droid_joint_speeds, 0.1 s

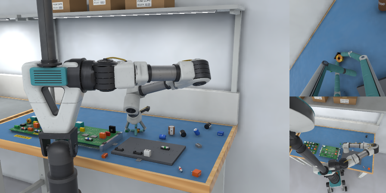R joints 94 75 -121 139 -160 61 88, 471 -268 23, 71 1 -70, -70 0 -71, 50, tips 0 53 154, 20 8 201, -18 8 201. Torso joints 378. Base. Camera -1045 -452 599, 97 9 -25, 8 -100 -2

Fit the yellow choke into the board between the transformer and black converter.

[0.00, 0.00, 0.00, 0.00, 0.00, 0.00, 0.00, 0.80, 0.000, 0.000, 0.000, 0.000, 0.000, 0.000, 0.000, 0.000, 0.000, 0.000, 0.000, 0.000, 0.00]
